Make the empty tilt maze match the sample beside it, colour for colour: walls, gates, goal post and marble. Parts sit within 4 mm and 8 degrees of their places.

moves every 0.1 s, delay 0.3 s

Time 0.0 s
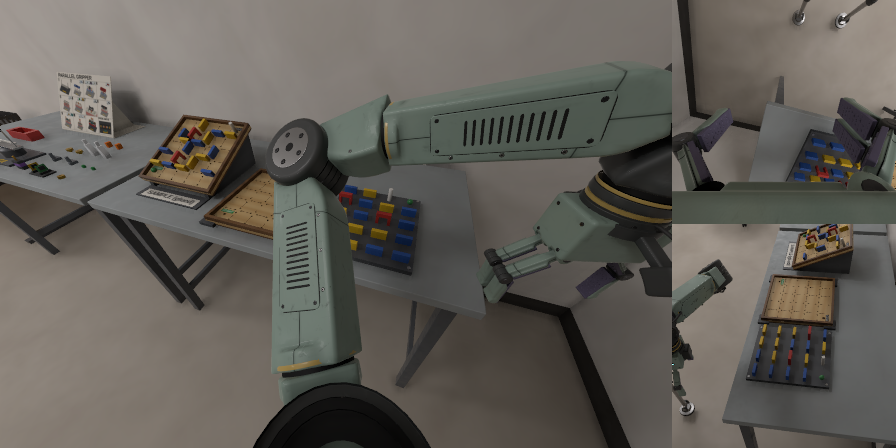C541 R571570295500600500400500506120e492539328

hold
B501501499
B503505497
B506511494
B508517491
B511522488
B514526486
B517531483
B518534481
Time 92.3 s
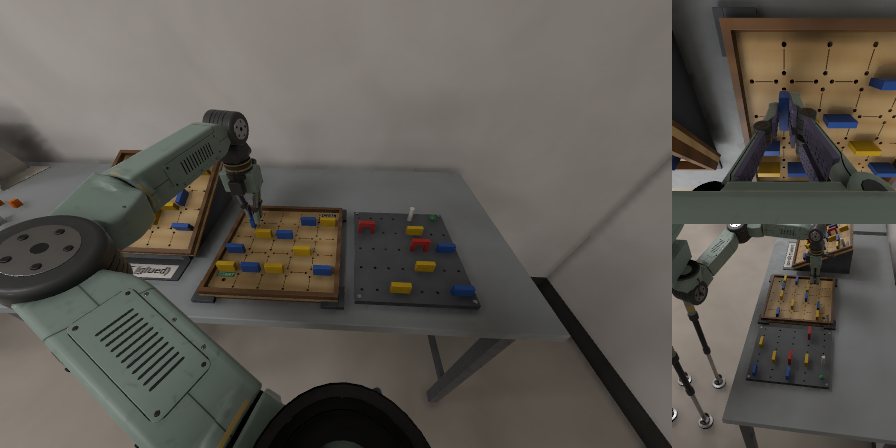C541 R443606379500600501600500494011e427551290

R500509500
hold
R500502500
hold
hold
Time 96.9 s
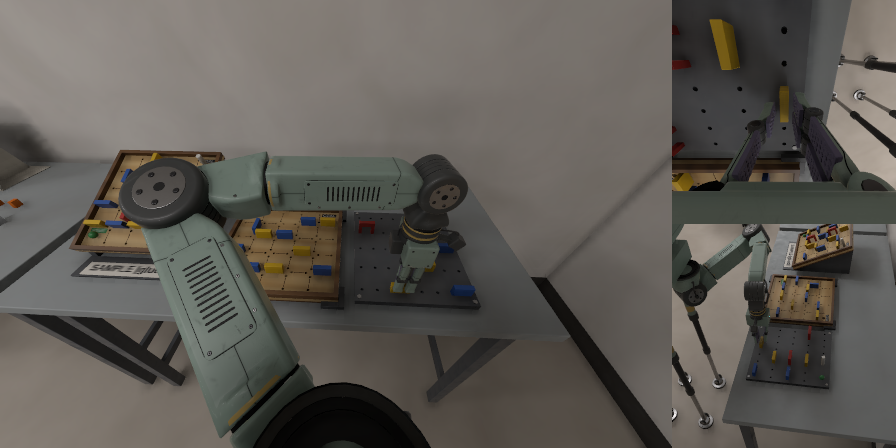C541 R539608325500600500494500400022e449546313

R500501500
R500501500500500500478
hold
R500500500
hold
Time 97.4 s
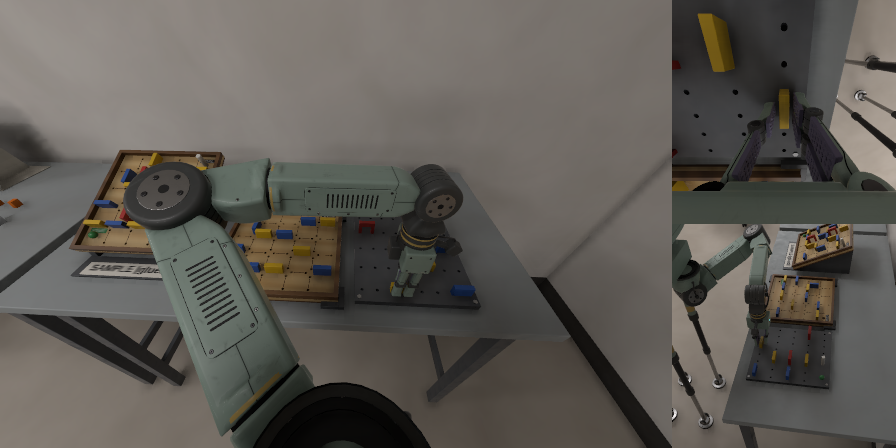C541 R539611325500600500494500400022e449547313

hold
hold
R500499500
R500493500
R499485500500499500500
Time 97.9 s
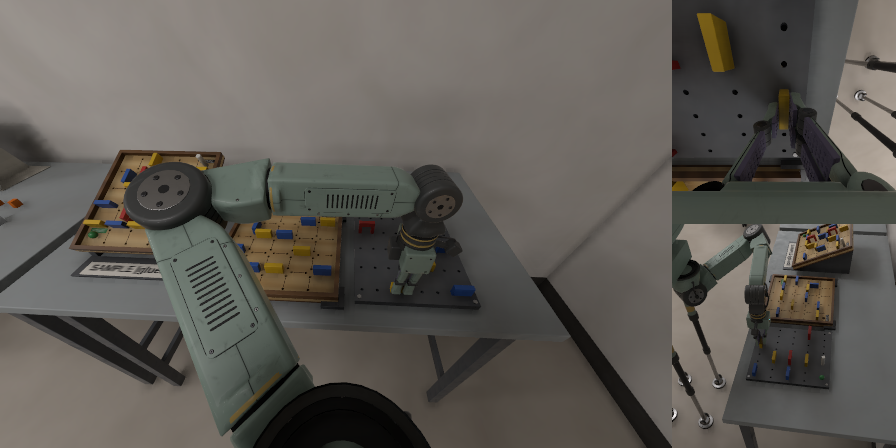C541 R539611325500600500494500400011e449547314

R496476503500495500500
R491472508500491500500e493501495
R480476517499486500500e486512494
R470483525499482500500e481510488
R463491531500480500500
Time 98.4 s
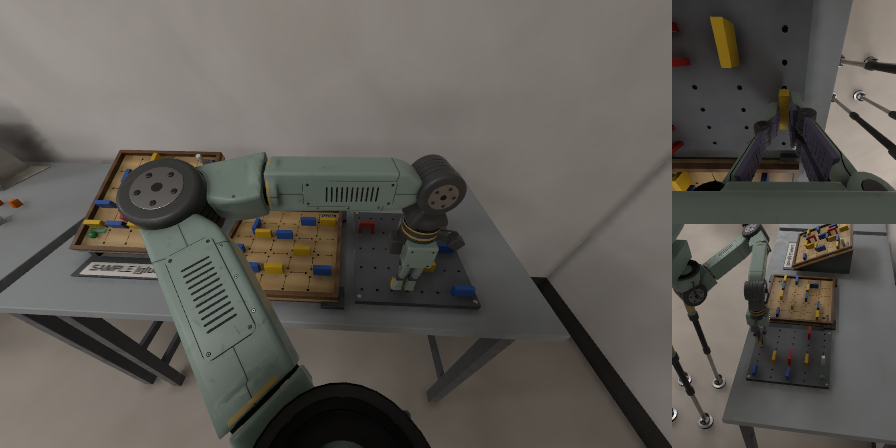C541 R538605326500600500497500400011e449545312

R460496533501480500500
R460499533500480501500
R460500534500480501500
R460500534501480501500
R460500533501481500500
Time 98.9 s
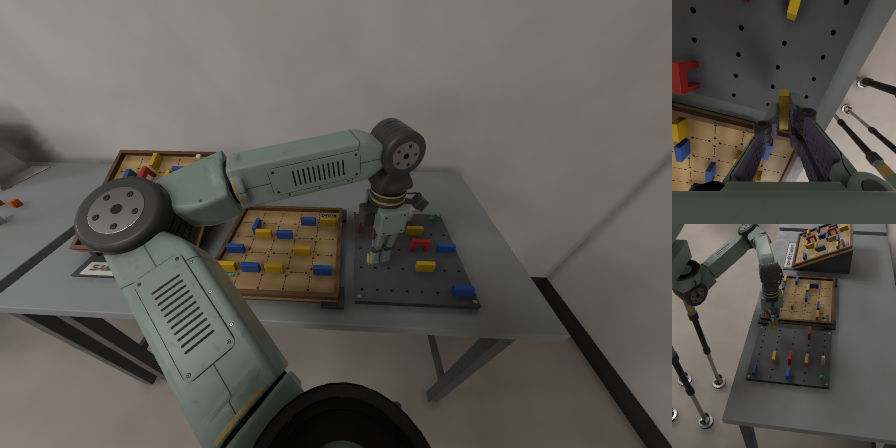C541 R523597338501600500527499404011e439549305

R460500533501481500500
R460500533500480501500
R461500533500480501500
R460500533501480501500
R461500532501481501500
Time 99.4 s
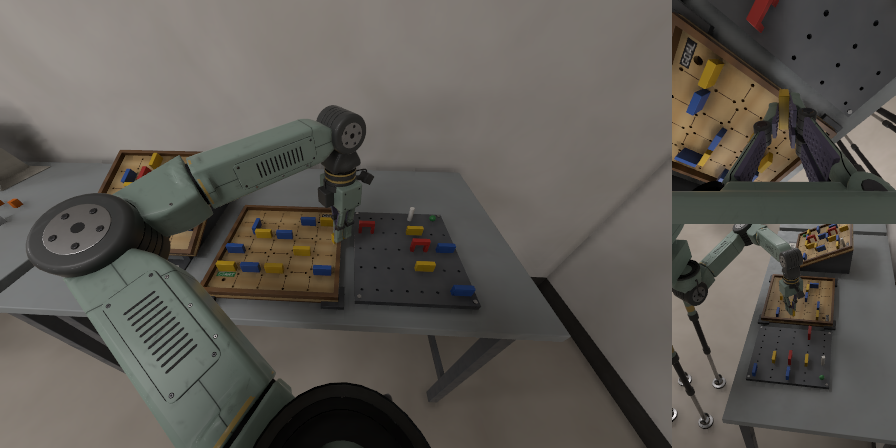C541 R502597356501600500559499419011e433550298

R460500534501481501500
R461500533501481500500
R462501533501481500500
R462502532501480501500
R465503531501481501500e510498511
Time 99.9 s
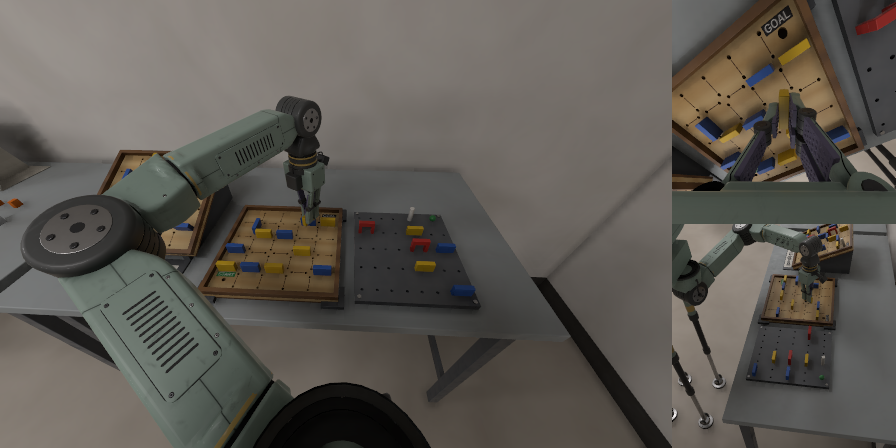C541 R481597373500600500583499445011e433550298

R469507527501481501500
R476510521501481500500
R486514512501484500500
R496514505500489500500
R500509501500495501500
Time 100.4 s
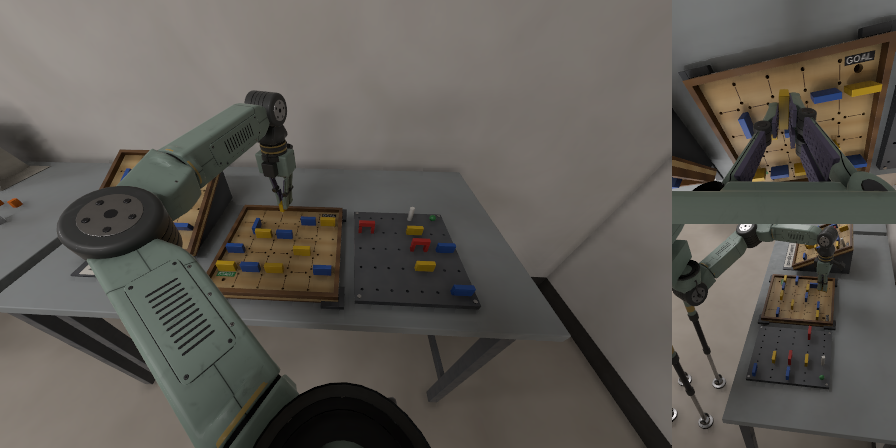C541 R462598389500600500597500477011e437550303

hold
hold
hold
R500508500500499500500
R500514500
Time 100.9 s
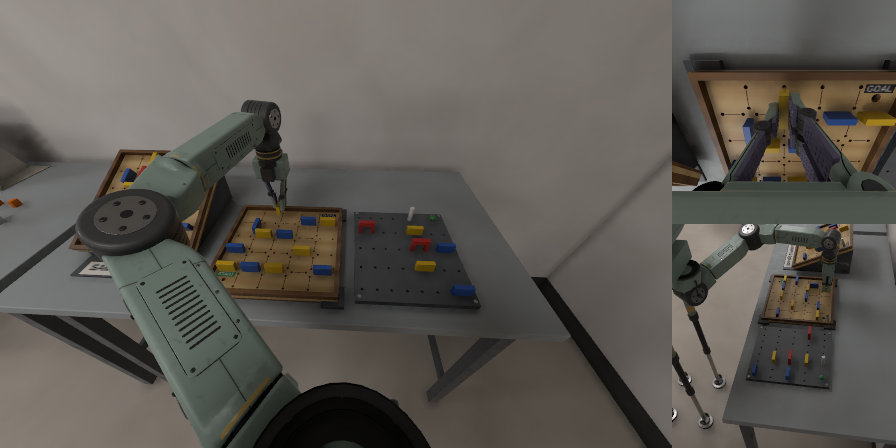C541 R459603392500600500600500494011e438552305

R500516500
R500512500
R500510500
R500508500
R500506500
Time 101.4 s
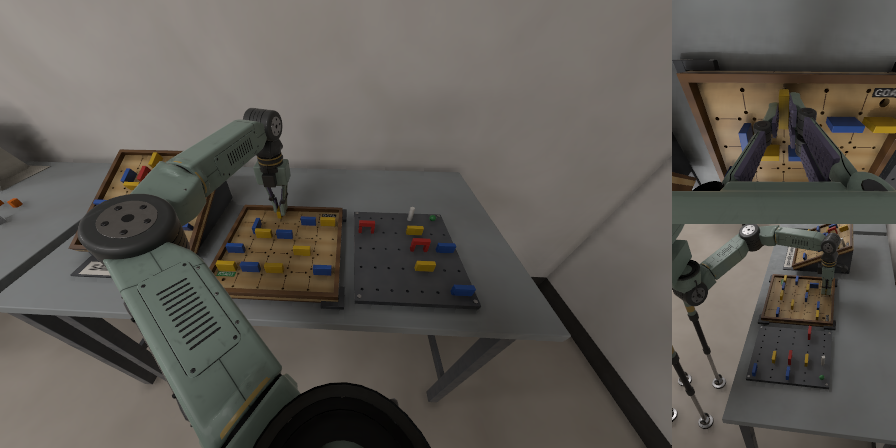C541 R459609392500600500600500495011e437554305

R500502500
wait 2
R500501500500500500511
hold
R500501500
hold
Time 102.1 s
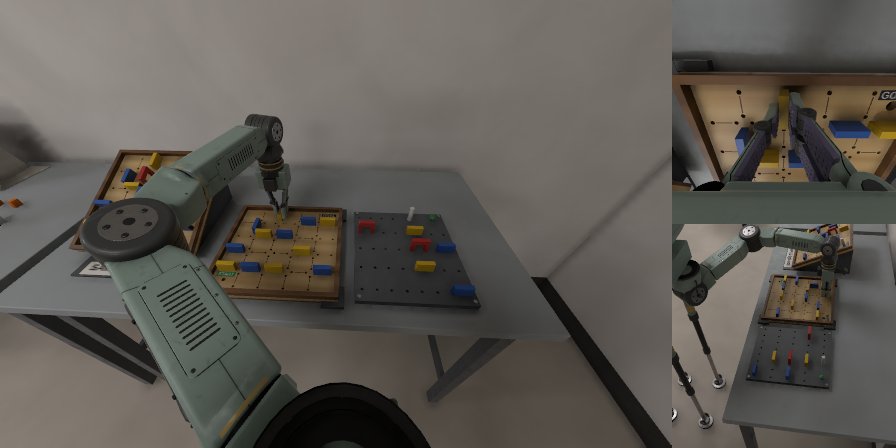C541 R459611392500600500600500495011e436556305

hold
hold
R500495500
R500487500
R504478499500503500500
R512472497500507500500
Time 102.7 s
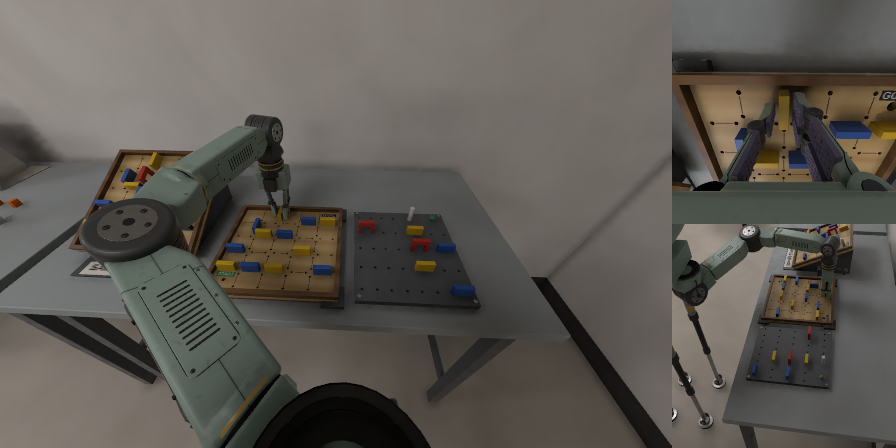C541 R459611392500600500600500495022e436556305

R524473492500512500500
R538481488500516500500
R548490485500519500500
R554496484500520499500
R554499483499520500500
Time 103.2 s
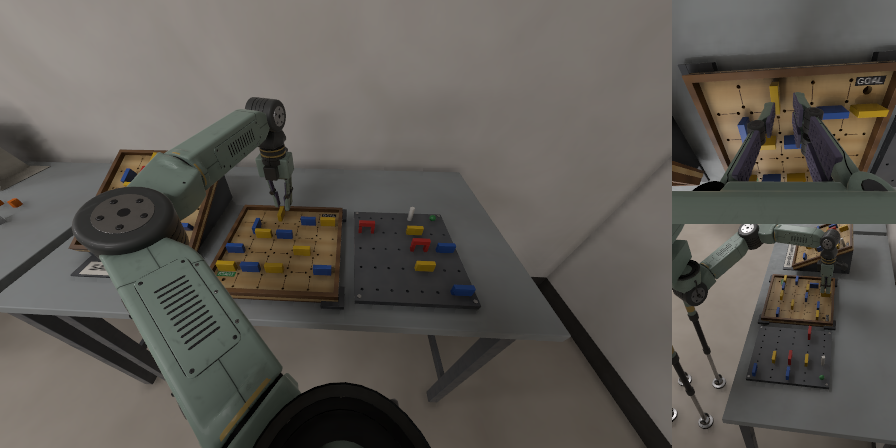C541 R463601391500600501599500485022e438551304

R555500483499520500500
R555500483500520500500
R554500483500519499500
R554500483499519499500
R555500483499520499500
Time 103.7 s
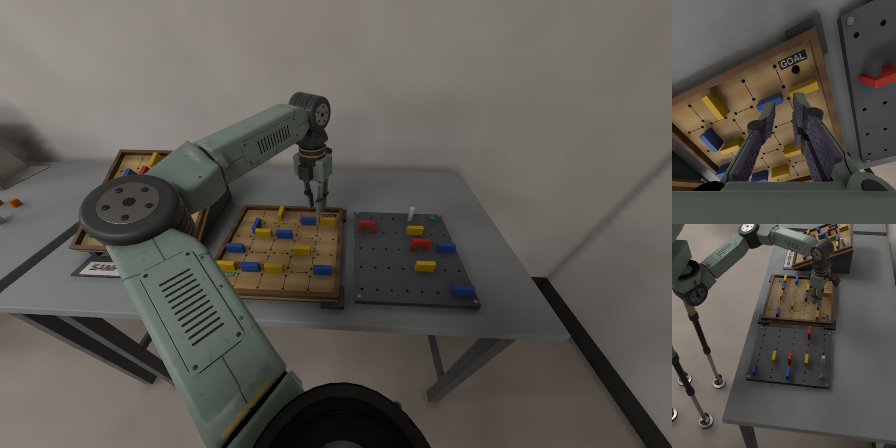C541 R490598382500600500588501452022e442548307

R553500484500519500500
R554500484500519500500
R555500483500520499500
R555500483500520499500
R554500483500519499500
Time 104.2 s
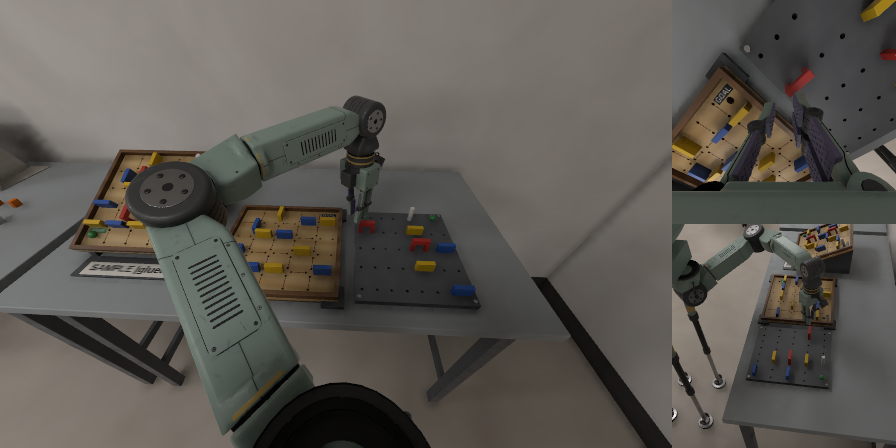C541 R518598373500600500566500425022e450547314

R554500483500519500500
R554500483500519500500
R554501484500520500500
R551503485500520499500
R548508485500520499500
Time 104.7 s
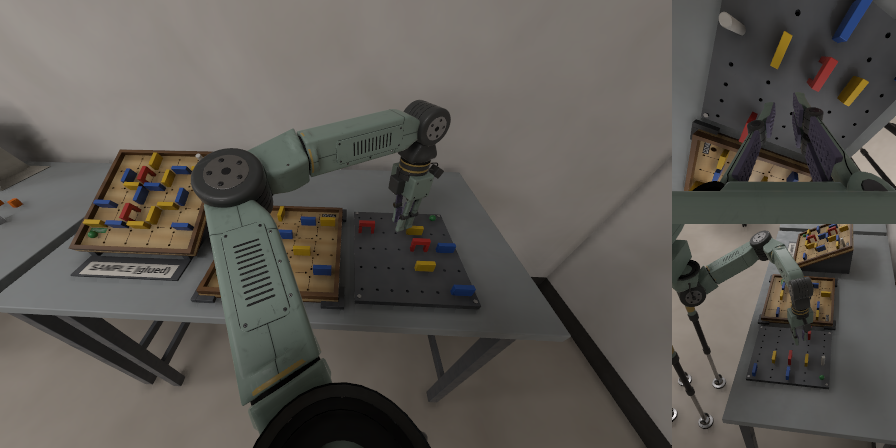C541 R547598364500600500536500407022e467547324

R537513488500516500500
R525517492500513500500
R511515497500508499500
R503508499
hold
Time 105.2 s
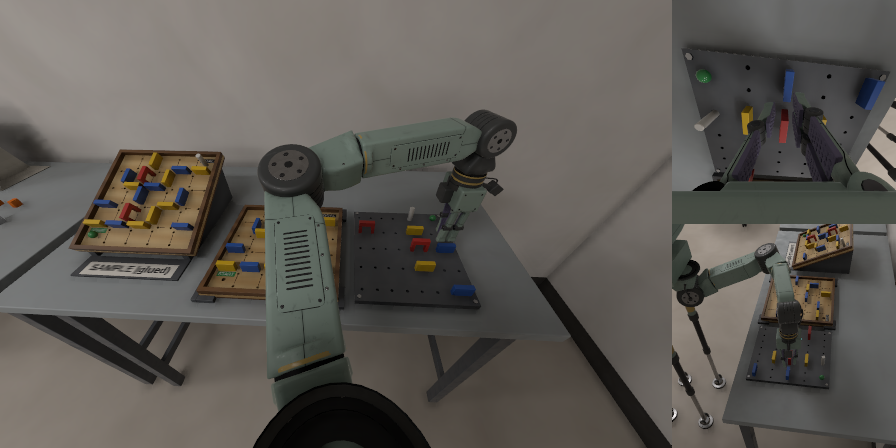C541 R572601356500600500502500400022e486549331

R500500500500500500500
hold
R500503500
R499510500
R499514500
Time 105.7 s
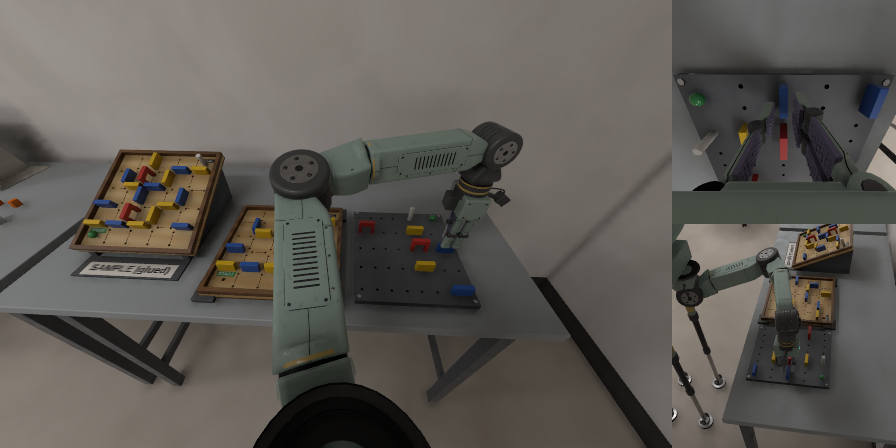C541 R575605356500600500494500400022e488552332

R500513500
R501508500
R500504500
R500502500
hold
